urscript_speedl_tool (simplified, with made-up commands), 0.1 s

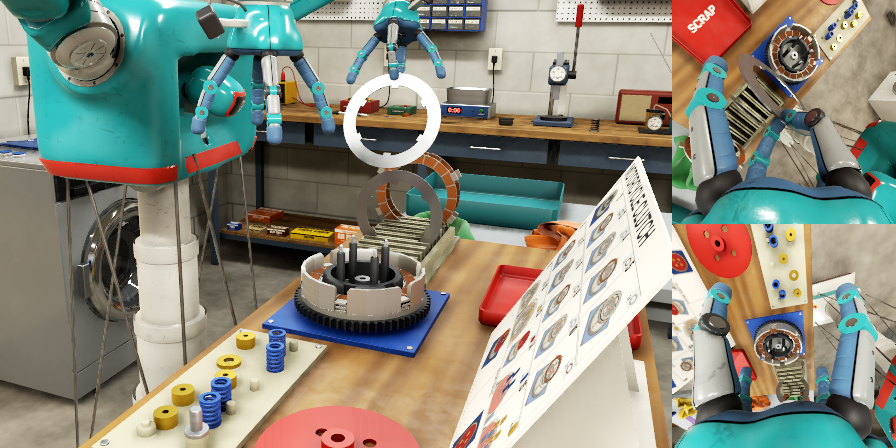R -78 92 719, -1 100 0, -24 -1 97, 126, tips 0 -73 123, 72 0 123, 0 72 123, -72 0 123. L 99 55 1085, -8 86 -50, -31 -49 -81, 0, tips 0 4 121, 76 0 122, 0 -5 122, -75 0 122. Base. Camera 1242, 0 28 96, 100 -2 0

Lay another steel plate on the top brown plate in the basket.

right: speedl(in_tool([0.000, 0.000, 0.000, 0.00, 0.00, 0.00]), a=5)
right: rq_move(0)
right: set_thumb([0.000, 0.000, 0.000])
right: set_index([0.000, 0.000, 0.000])
right: set_middle([0.000, 0.000, 0.000])
right: set_ring([0.000, 0.000, 0.000])
left: speedl(in_tool([0.005, -0.004, 0.060, -1.09, -0.04, -0.03]), a=5)
left: rq_move(255)
left: set_thumb([0.000, 0.000, 0.000])
left: set_index([0.000, 0.000, 0.000])
left: set_middle([0.000, 0.000, 0.000])
left: set_ring([0.000, 0.000, 0.000])
set_base([0.000, 0.000, 0.00])
